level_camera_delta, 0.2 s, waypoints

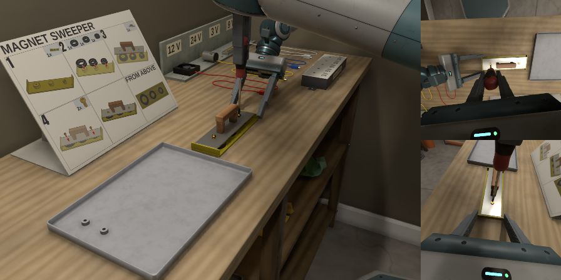R 96 451 1003, -35 71 -62, -87 0 49, 75. L 75 288 962, 0 100 0, -39 0 -92, 32. Camera 473, 0 48 88, 100 0 0

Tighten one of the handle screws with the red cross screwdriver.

R500500499499499500490 L501496501500436500468
